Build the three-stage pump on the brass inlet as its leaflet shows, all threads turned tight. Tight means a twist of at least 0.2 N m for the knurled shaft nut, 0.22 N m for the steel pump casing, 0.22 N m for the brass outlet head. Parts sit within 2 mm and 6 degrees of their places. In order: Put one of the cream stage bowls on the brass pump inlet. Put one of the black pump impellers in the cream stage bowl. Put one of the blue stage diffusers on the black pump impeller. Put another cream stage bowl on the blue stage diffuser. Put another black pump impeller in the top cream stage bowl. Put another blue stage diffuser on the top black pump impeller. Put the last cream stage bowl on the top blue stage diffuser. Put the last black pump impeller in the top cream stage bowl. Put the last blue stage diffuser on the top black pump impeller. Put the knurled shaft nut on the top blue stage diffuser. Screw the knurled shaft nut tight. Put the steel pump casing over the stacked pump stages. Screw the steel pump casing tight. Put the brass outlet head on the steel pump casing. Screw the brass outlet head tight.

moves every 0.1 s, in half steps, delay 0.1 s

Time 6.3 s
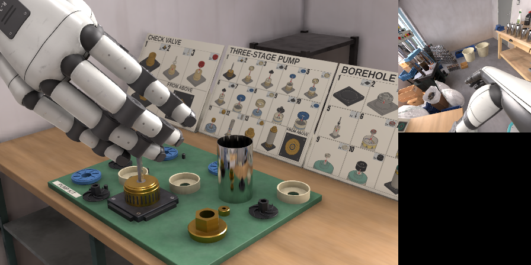C521 R485540388564564543542517411136t521485675i530648677m506649678r482650673l460647646e343508331

hold
B504502500
B515505500
B528510500
B541515500
B549519501
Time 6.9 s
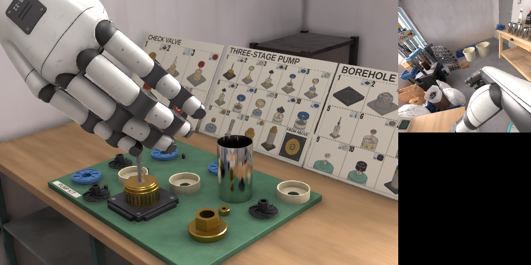C521 R489540396564564543542518411136t521485675i530648677m506649678r482650673l460647646e346508337

B553520501
B554520501
B550518500
B541515500
B530511500
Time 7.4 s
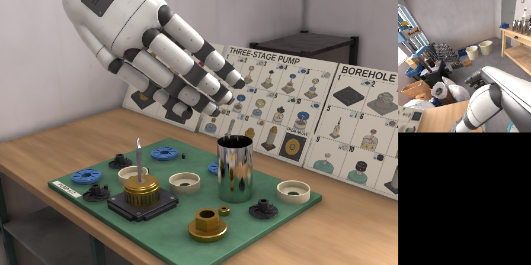C521 R502540424564564543542517411136t521485675i530648677m506649678r482650673l460647646e358508364

B516506500
hold
hold
hold
hold
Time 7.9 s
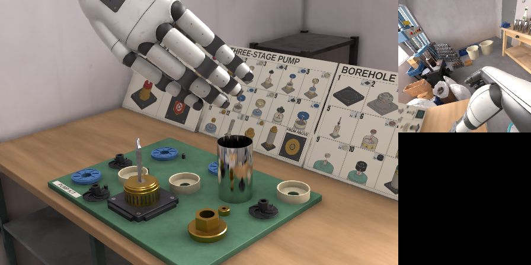C521 R504540429564564543542517411136t521484675i530648677m506649678r482650673l460647646e362508372

hold
hold
hold
R502500518493492502500t500505501i500495501m500494500r500495500l500496502
R502500539484482503500t500511501i500489501m500489500r500489500l500492504
R502502563475470504500t500512501i500488501m500488500r500488500
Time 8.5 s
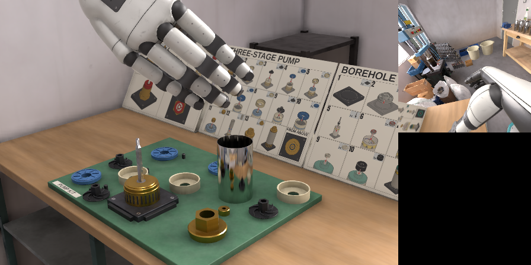C521 R504540431562565543544516412136t521486676i530647677m506648678r482648673l460646647e363508372

R500504579468462505500t500512500i500489500m500488500r500488500
R496508595462454505500t500512500i500489500m500488500r500488500l501497502
R492510606460448504500t500511500i500490500m500488500r500488500l501496502
R486512610459446502500t500505500i500499500m500498500r500494500l501492504
R482516606457448501500t500517500i500493500m500496500r500497500l500490504
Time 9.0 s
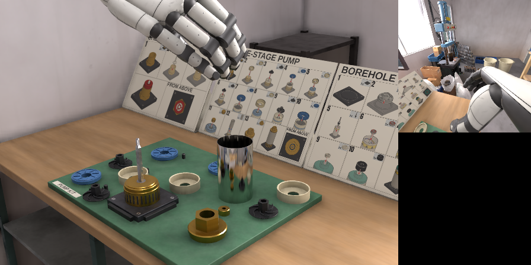C521 R502542453544581538574492433099t521506677i530627678m506627678r482627673l461637651e375503374

R476520604458448499500t500502500i500497500l500501500
R473522607458448497500t500510500i500494500m500494500r500499500l500501500
R467524605459448495500t500493500i500501500m500499500l500498501
R463528606457448495500
R457532603456448492500
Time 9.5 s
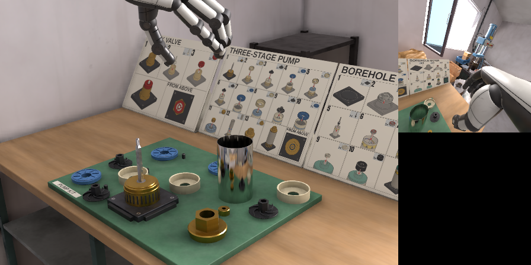C521 R495549481531593518594472482084t521517677i530621678m506622678r482624673l461630654e389499383

R452538604457448490500
R449542603459448491500
R445546601459450489500
R440554597460450487500
R435562593461450485500
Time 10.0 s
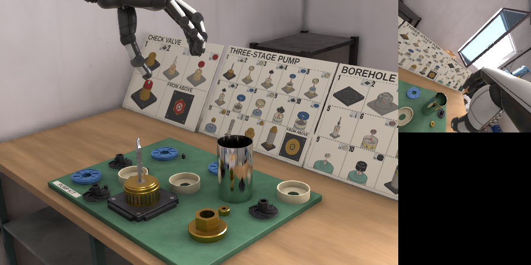C521 R482559509538592492586468540092t521510677i530623678m506623678r482624673l462625656e398497398

R430572589461452483500
R430580583463456484500
R431592575468458484500
R434600563471460485500
R441610544476466489500
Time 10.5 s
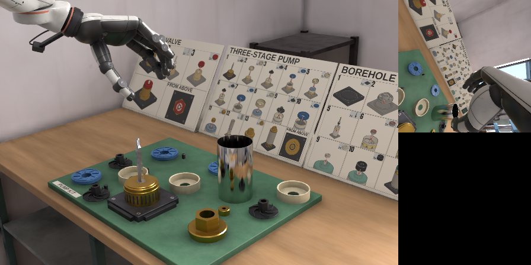C521 R464579532559578479555480581092t521510677i530623678m506623678r482624673l462625656e400500418

R450612530483472494500
R463614514489478496500
R472600500494486500500
R482582491497492503500
R490556488499496504500
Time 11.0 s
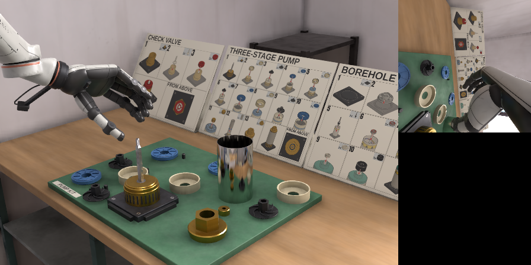C521 R452608540569570481534492594092t521510677i530623678m506623678r482624673l462625656e398505433

R497530490
R500508496501498503500
hold
hold
hold
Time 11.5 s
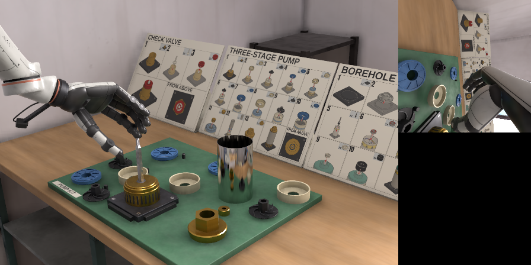C521 R451616539568571483531493595092t521510677i530623678m506623678r482624673l462625656e398506435

hold
R501496496
hold
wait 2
R500524504
R503548510
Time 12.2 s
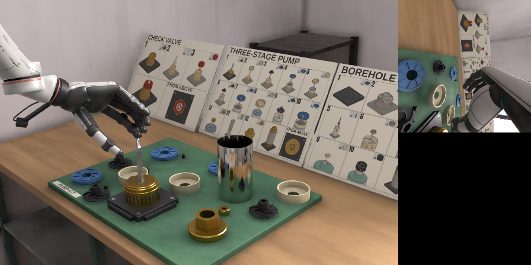C521 R451616539568571483532493595092t521510677i530623678m506623678r482624673l462625656e398506434

R505558510
R504550508
R501530503
hold
hold
